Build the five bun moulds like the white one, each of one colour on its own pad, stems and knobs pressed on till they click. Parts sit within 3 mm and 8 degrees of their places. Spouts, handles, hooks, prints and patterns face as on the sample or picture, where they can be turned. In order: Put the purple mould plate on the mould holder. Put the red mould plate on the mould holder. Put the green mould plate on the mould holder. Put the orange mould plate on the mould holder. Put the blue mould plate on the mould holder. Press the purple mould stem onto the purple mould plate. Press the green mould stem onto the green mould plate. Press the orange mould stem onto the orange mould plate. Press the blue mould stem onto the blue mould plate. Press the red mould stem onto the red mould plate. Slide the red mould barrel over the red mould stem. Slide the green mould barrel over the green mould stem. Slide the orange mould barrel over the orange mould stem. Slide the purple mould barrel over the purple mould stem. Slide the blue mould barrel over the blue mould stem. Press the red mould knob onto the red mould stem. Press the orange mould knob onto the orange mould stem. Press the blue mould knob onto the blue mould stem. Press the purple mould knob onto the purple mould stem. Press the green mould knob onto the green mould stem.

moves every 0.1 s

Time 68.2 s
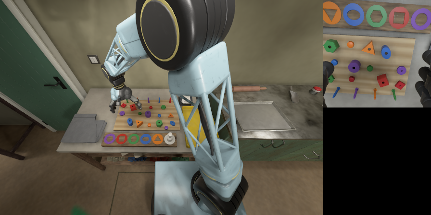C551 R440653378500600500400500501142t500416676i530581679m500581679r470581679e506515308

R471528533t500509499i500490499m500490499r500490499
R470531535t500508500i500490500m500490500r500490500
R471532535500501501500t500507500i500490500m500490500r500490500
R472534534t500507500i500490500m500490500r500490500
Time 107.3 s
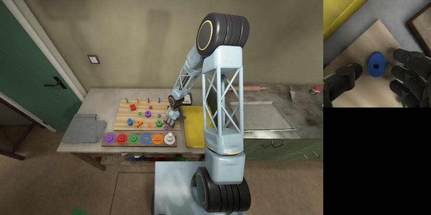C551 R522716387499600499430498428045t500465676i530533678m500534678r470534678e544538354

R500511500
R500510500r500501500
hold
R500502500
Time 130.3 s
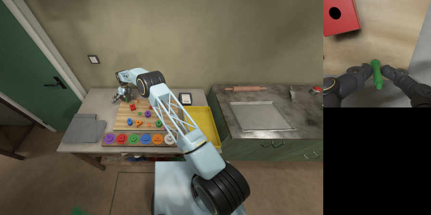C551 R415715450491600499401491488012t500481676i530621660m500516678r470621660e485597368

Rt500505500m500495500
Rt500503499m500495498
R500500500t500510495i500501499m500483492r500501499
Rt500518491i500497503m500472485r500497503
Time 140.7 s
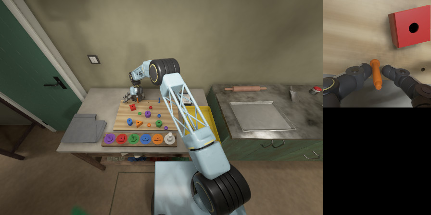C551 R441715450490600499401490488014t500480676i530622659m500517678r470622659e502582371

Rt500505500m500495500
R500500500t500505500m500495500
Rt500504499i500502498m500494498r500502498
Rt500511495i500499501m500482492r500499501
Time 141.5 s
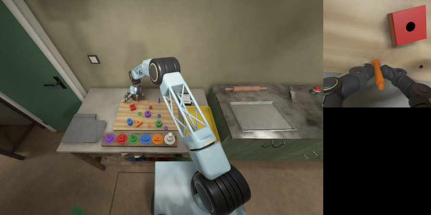C551 R441712449490600499401490489005t500485675i530615665m500513678r470614665e502579370

R511465479500498500500i500493505r500492505
R518469467499497500500i500494504
R523477459499497500500r500495503
R525485454499497500500i500497502r500493504
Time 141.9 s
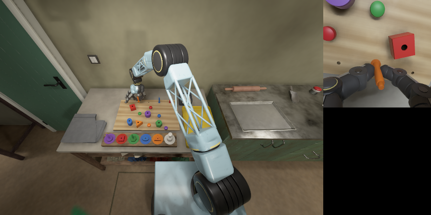C551 R448700437490600499402490486005t500485675i530607671m500513678r470606671e507560362

R525490452499497501500i500497502
R525495451499497500500
R526498452499497500500i500499500r500497501
R525499451498497500500
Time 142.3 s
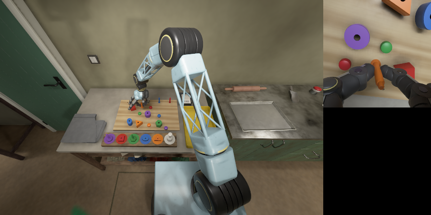C551 R457697419489599499402489482005t500485675i530605672m500513678r470600674e515545354

R526499451498497500500i500499500r500497501
R527499452499497500500i500496502r500496502
R526500451499497500500i500495503
R525500451499497500500e512479482
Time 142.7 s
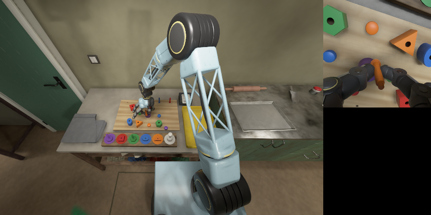C551 R467697398489599498403489478005t500485675i530602673m500513678r470596676e521534346

R525500452499497500500e512480482
R526499452498496500500e512482483
R526500451498496500500
R526500452499497501500
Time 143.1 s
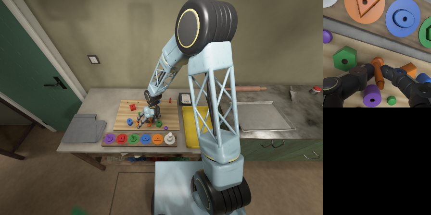C551 R479697375488599496405488473005t500485675i530599675m500513678r470595677e526527338

R525501452499497501500
R524503454499497500500
R522505459499498500500
R515509472499498500500
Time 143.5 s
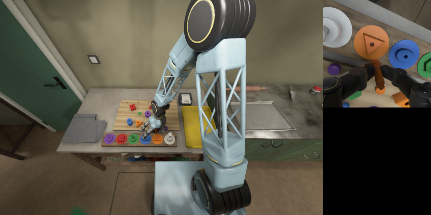C551 R489698356488599496406487469005t500485675i530599675m500513678r470595677e530522333

R508511486
R503508495
hold
hold
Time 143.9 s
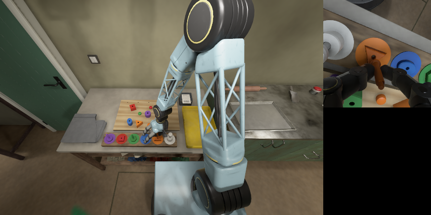C551 R491701352488599495406487468005t500485675i530599675m500513678r470595677e530523334

R500500500
R500502500
R500507499
R501513499501500499500
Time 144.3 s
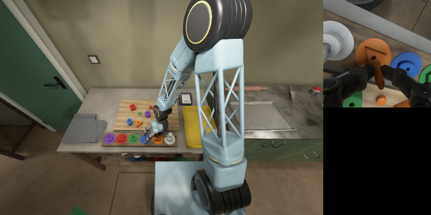C551 R491702352488599495406487468005t500485675i530599675m500513678r470595677e529524336

R500516499
R500514499
R501511500
R501509500
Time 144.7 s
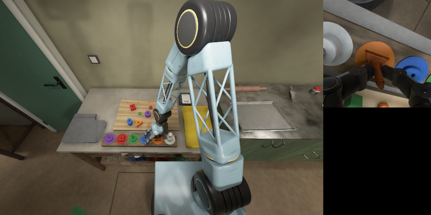C551 R491708351488599496406488468005t500485675i530599675m500513678r470595677e525528339

R500506500
hold
R500501500
hold
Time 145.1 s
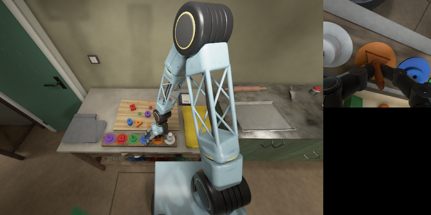C551 R491710351488599496406488468005t500485675i530599675m500513678r470595677e524529341

hold
R500504500
R500507500
R500509499
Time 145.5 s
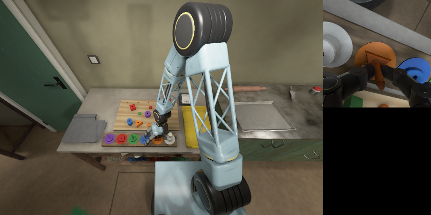C551 R491710351488599496406488468005t500485675i530599675m500514677r470595677e524529341

R500511499
hold
R500510499
hold
hold
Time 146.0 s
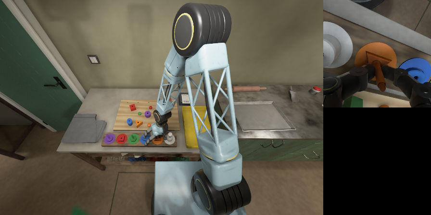C551 R491711352488599496406487468004t500486674i530599675m500514677r470595677e523530342

R499504499t500510496m500483493
R499500500t500499500m500499500
R499500500m500500501
Rm500501500
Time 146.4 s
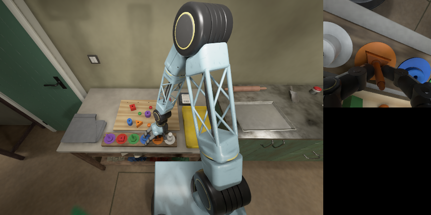C551 R491710351488599496406488468009t500484675i530599675m500516678r470595677e524529341

Rt500500499
Rm500500499
Rt500495500i500502499m500504500r500502499
Rt500491501i500513492m500507500r500516491
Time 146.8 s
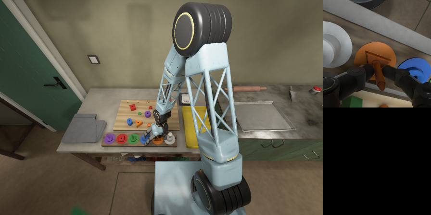C551 R491710351488599496406488468013t500482674i530601674m500519677r470596676e524529341

Rt500490502i500515491r500517491
Rt500494501i500514491r500516490
R501498500i500511492m500501501r500514489
R501490500i500510492r500512491
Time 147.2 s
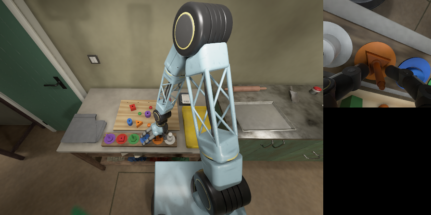C551 R491710351489599496406488468026t500474675i530618663m500524678r470617663e524529341

R500480501r500509492
R500470507500501500500i500505495r500505496
R501467517500502500500
R501478534500504500500
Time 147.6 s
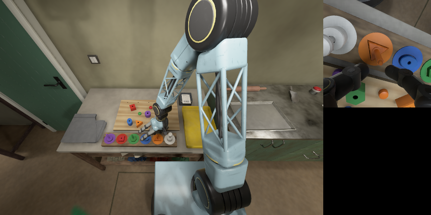C551 R491697356488599496405488470026t500474675i530624657m500523678r470625657e530522333

R501492549500505500500
R501500557499506500500e505512519
R501501557500506500500e502514519
R501500555501506499500
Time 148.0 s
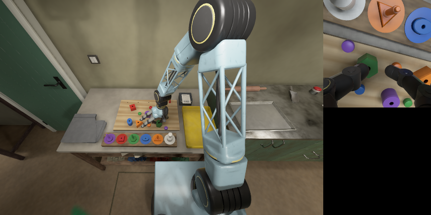C551 R492697376488599496403488477026t500474675i530624657m500523678r470624657e534525338

R501500555501506499500
R501500556501506500500
R501501555501505500500
R501500555501505499500
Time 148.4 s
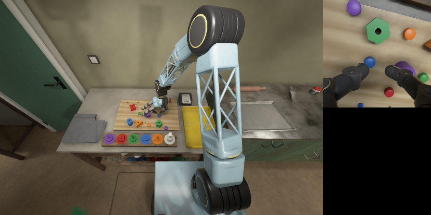C551 R493697403489599498402489486026t500474675i530624657m500523678r470624657e535532347

R500500555501506499500
R500500555501506500500
R502500556501506500500
R502501556501506500500
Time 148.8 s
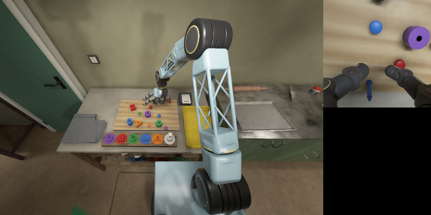C551 R493697427490599499401490495026t500474675i530624657m500523678r470624657e535541356

R500502554501505500500
R500504551501505500500
R501506546501505499500
R501509531e492521514
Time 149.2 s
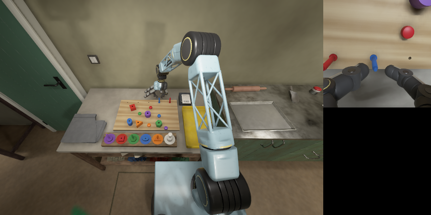C551 R494699447490600499400490502026t500474675i530624657m500523678r470624657e534553365

R499511516501502500500e494514508
R500507505
R501502501
hold
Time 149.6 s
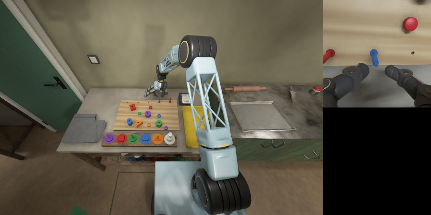C551 R494701450490600500401490503026t500474675i530624657m500523678r470624657e532557367

R500500499
R500502500t500501501m500498500
R500507499t500501500m500496499
R500513498t500506498i500497503m500489496r500496503
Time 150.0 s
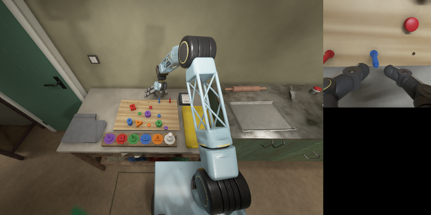C551 R494703449490600500401490503022t500475676i530624657m500521678r470624657e532558368

R499519498500499500500t500501500i500501500m500498500r500500499
R500522499m500503501r500501499
R500521500t500499501i500501499r500503498
R500519500
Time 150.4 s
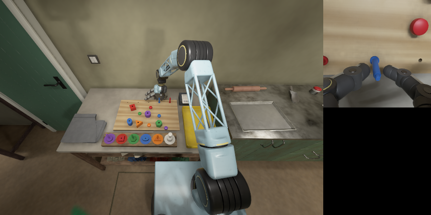C551 R494712449490600500401490502021t500476676i530624657m500521678r470625656e532563371

R500514500
R500509500
R500504500
hold
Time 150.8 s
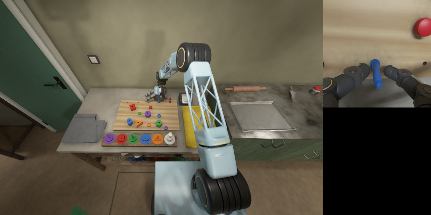C551 R494715449490600500401490502022t500476676i530624657m500521678r470625657e531566372

R500500499
hold
Rt500502500m500498500
Rt500505500m500496500
R500500500500499499500m500496500
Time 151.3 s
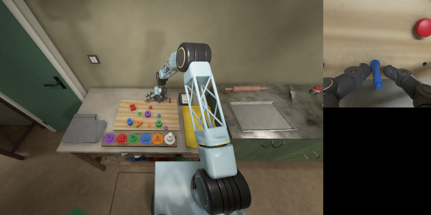C551 R494715449490600500401490502018t500478676i530624657m500520678r470625657e531565372

Rt500505500m500495500
R500500500500501500500t500505500m500495500
Rt500505500m500495500
Rt500501500m500499500
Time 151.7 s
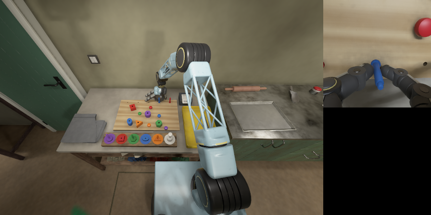C551 R494715449491600500400491502009t500483676i530624657m500515678r470625657e531565372

Rt500508497i500497503m500487495r500498502
Rt500515493i500493506m500475488r500494505
R500497500t500521490i500493506m500468483r500491508
R500489500i500492506m500470484r500492506
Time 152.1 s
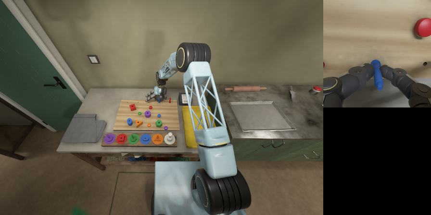C551 R494715449491600500400491502005t500484675i530619662m500513677r470619662e531565372

R499479497t500521490i500492506m500469483r500492506
R497467488i500492506r500492506
R495461477i500492505r500492505
R491465463i500492505r500492505
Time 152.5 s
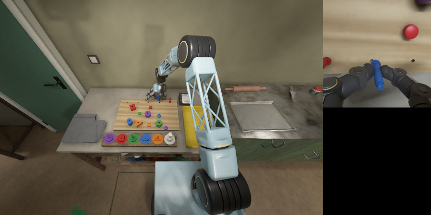C551 R492703444490600501400490502005t500484675i530610669m500513677r470609669e532555366

R488474453i500492505
R486483448i500492504r500494503
R486489445
R486495444i500496502r500495502e489474474
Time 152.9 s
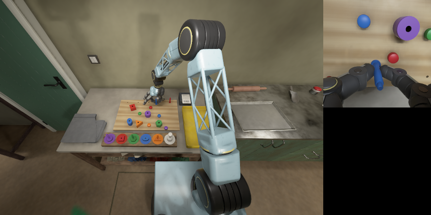C551 R487695423490600501400490502005t500484675i530599674m500513677r470601673e529540354

R486498444i500495502r500495502e488478475
R486499445r500495502e489480477
R486500445499500501500e490482477
R486500445
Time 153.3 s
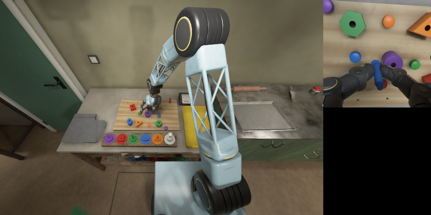C551 R480694400490599501401490502005t500484675i530595676m500513677r470596675e524531343

R486500444
R486500444
R486500444
R486501445
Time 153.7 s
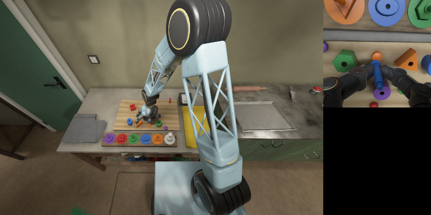C551 R474694376489599501401489502005t500484675i530595676m500513677r470596676e518525333

R486504446
R487508448
R489512455
R493515471
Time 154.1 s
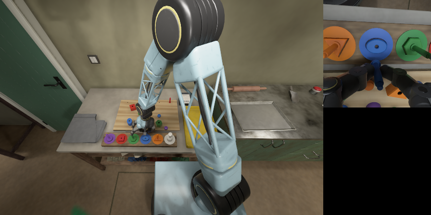C551 R469697357490599501401490503005t500484675i530595676m500513677r470596676e510522325

R496516487
R499511496
hold
hold
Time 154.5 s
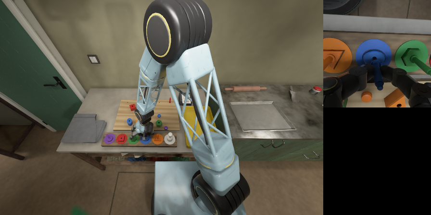C551 R467702351490599500401490502005t500484675i530595676m500513677r470596676e507525327

hold
R500506501
R501512501
R501514500
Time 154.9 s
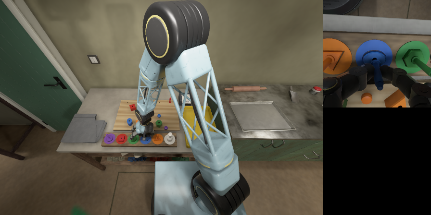C551 R467704351490599500401490502005t500484675i530595676m500513677r470596676e505526329

R500512500
R500510500
R500508500
R500505500
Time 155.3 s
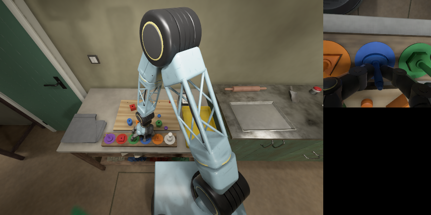C551 R467709351490599500401490502005t500484675i530595676m500513677r470596676e503530332

hold
hold
R501503500
R501506500
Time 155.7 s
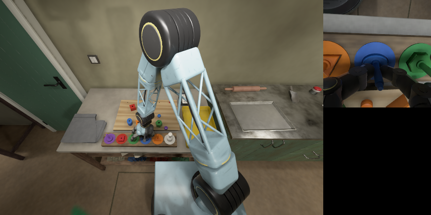C551 R467709351489599500401489502005t500484675i530595676m500513677r470596676e503530332

R501508500
R500510500
R500509499
hold
hold
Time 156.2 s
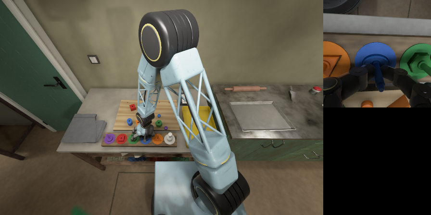C551 R467710352489599501401489502005t500486674i530595676m500514677r470596676e502531333

R500503500t500510496m500483493
R500499500t500499500m500499500
R500499500m500499500
R500499500m500500499
Rt500500499m500500499
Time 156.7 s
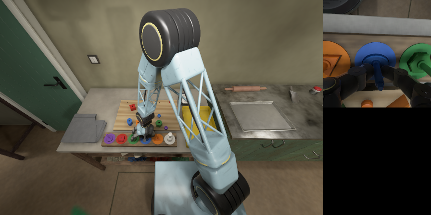C551 R467709351489599500401489502009t500483675i530595676m500516677r470596676e503530332

Rm500500499
Rt500496500i500502499m500504500r500502499
Rt500491501i500515492m500508501r500514492
Ri500517491r500517491
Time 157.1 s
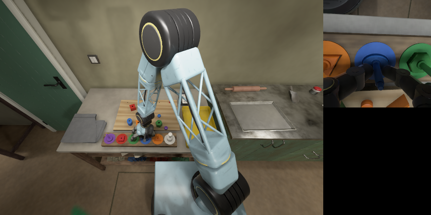C551 R467709351489599500401489502013t500481675i530596676m500518677r470597675e503530332

Ri500516490m500504501r500516490
R500499500i500515489r500514491
R500492500i500513490r500512491
R500482501r500508493
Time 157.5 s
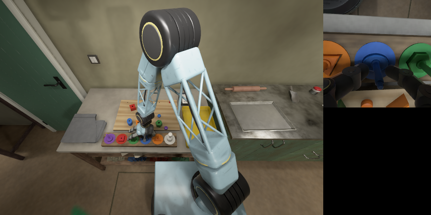C551 R467708351489599500401489502026t500474676i530620661m500524678r470621660e504529331

R504471506i500505496
R508465514r500505496
R515472529r500503497
R522484542e528496510
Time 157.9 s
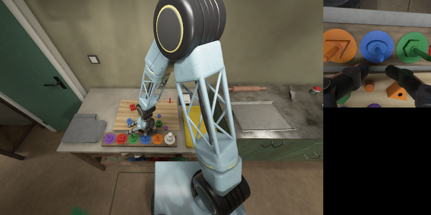C551 R470696358489599501401489502026t500474676i530624657m500524678r470621660e513522326

R526494550r500505496e525504519
R526497551r500503497e524507521
R526498550e522509521
R526499550r500505496e520510521
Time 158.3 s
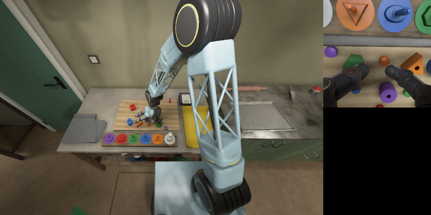C551 R482694378489599500401489502026t500474676i530624657m500524678r470619662e524524334

R526500550r500505496
R526500550
R526501550r500503497
R526501550
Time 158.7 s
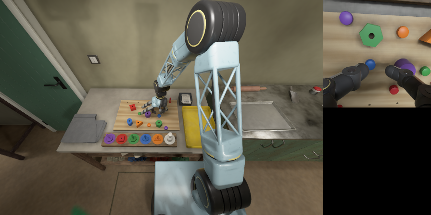C551 R493694400489599500401489502026t500474676i530624657m500524678r470624658e533530343

R526500550
R526500550
R526500550
R525501550
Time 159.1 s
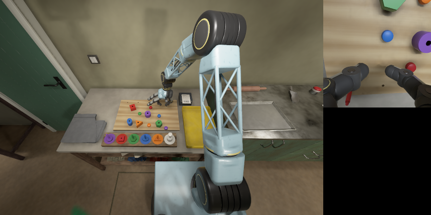C551 R504694421490599500401490502026t500474676i530624657m500524678r470625657e541537352

R525502550e510521520
R526503549e509523521
R524507547e510525521
R522512542501500499500e510528522
